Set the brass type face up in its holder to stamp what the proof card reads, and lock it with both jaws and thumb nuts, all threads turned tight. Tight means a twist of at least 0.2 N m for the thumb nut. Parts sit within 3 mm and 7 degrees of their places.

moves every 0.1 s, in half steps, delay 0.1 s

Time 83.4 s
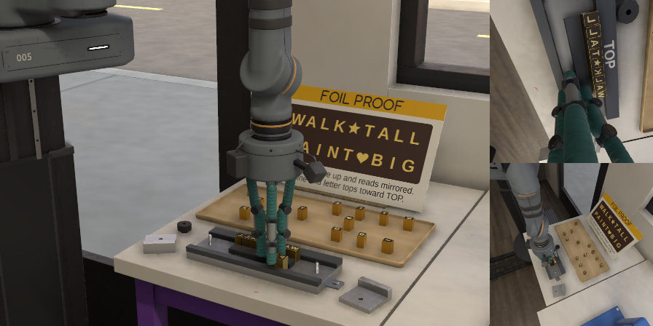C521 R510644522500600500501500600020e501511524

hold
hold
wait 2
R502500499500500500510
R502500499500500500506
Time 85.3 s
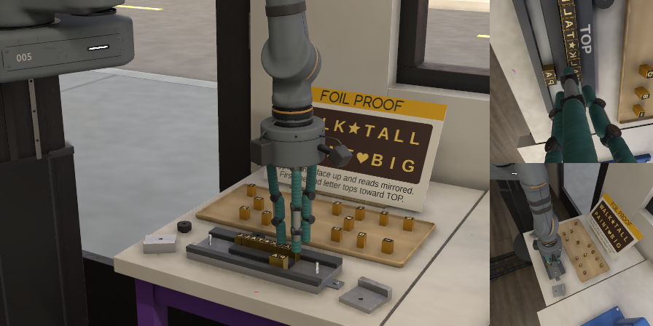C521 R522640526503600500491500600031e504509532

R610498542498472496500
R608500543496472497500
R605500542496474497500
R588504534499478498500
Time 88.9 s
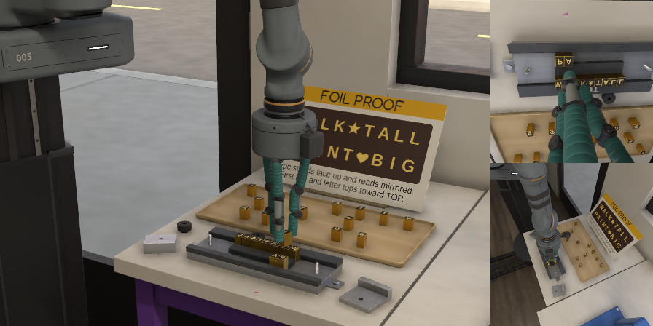C521 R512637527499600501404499472020e500506530

R466518486501466502500
R489520492501484502500
R503516496
R504510500
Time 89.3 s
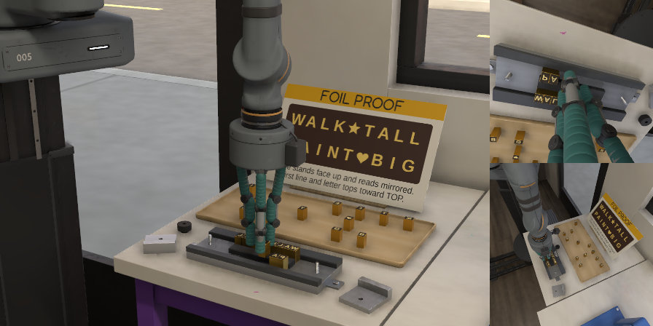C521 R505640524498600501413499451020e498507526

hold
hold
hold
R499502498
R503506496500498500500
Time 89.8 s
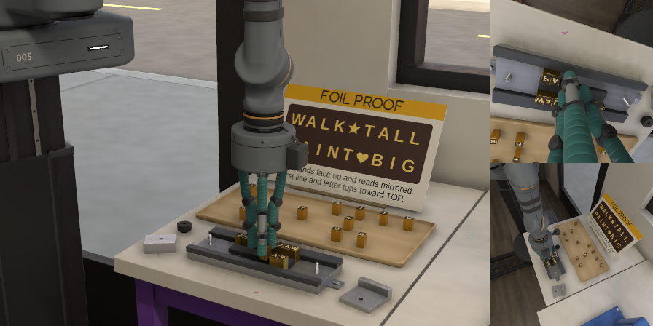C521 R506641524498600501412499452020e498509525

R505508497
R504510498
R504510498
R504510498
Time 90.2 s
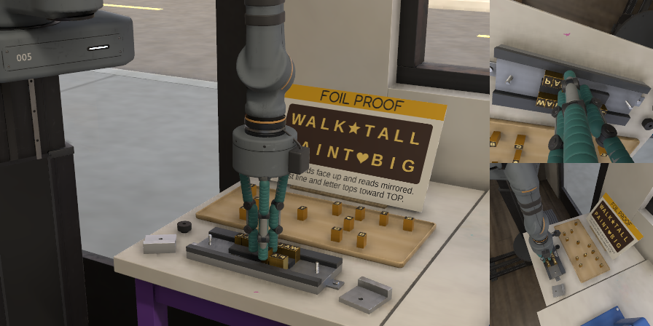C521 R506643523498600501413499451020e499510525

R502508499
R502506499
hold
hold
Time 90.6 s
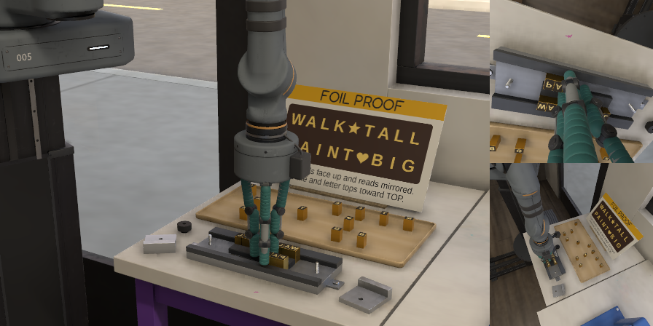C521 R507645523498600501413499451020e499512525

R502500499500500500510
R502500499500500500506
hold
hold
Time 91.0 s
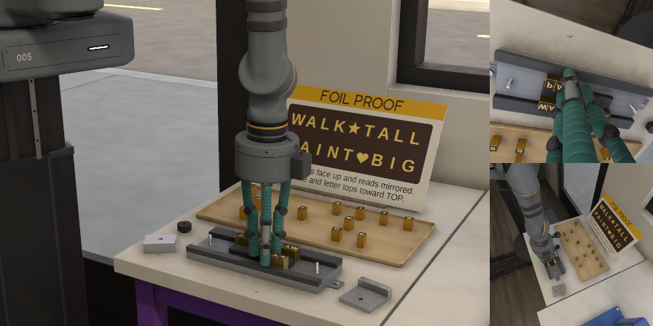C521 R507645523498600501413499451027e499512525

hold
hold
R500486500
R498474501500500500504
R498476505500498500500
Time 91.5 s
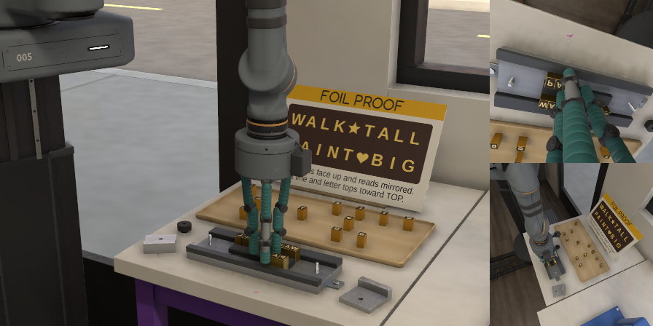C521 R507643523498600501413499451027e499511525

R497484513500492500500
R495492531499472498500
R492498555499452498500
R485500579500434500500
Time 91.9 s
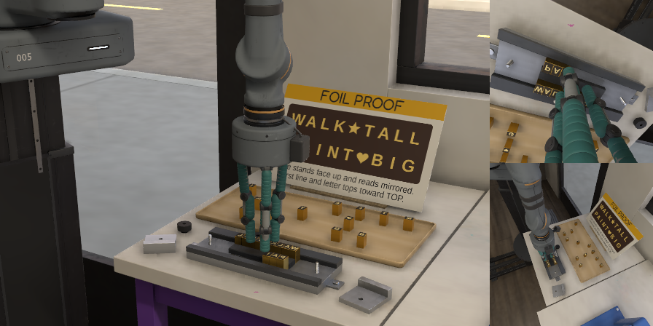C521 R506640528499600500421499438031e499507528

R483500591500422500500
R481500601499414498500
R479500606500408500500
R480500608500408500500
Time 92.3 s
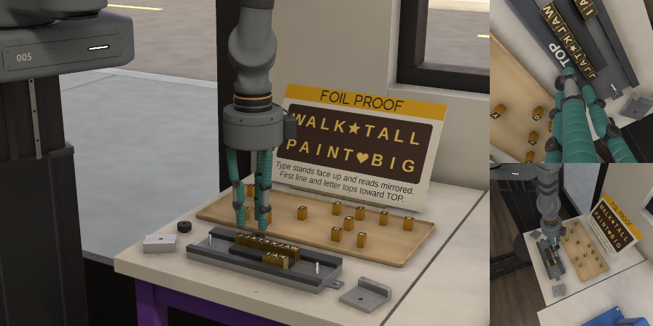C521 R502640548500600499472499404031e501506546

R479502606500410500500e458504590
R483506591503422501500
R482508576503434501500
R492510546500460500500
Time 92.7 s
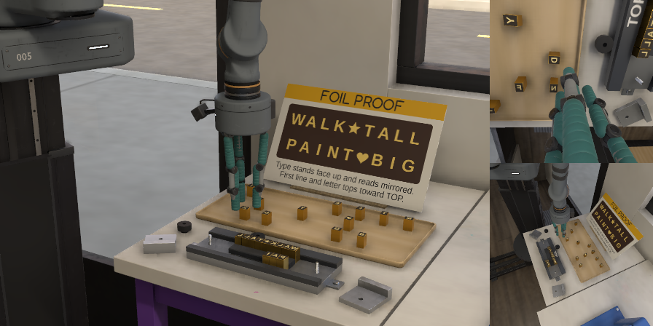C521 R498640570500600500534500406031e496507567

R499512521501482502500
R501508506
hold
R498500496500500500500
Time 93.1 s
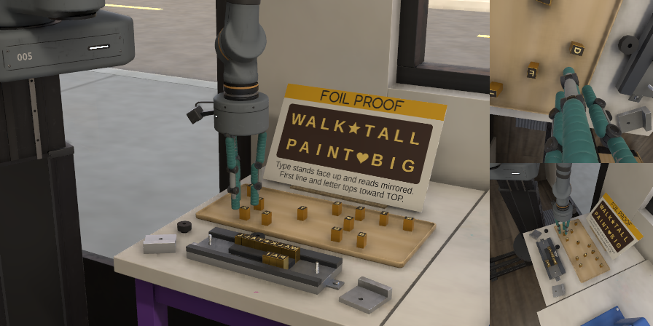C521 R497642574500600500546500411031e494509573

hold
hold
R500510500
R500518500
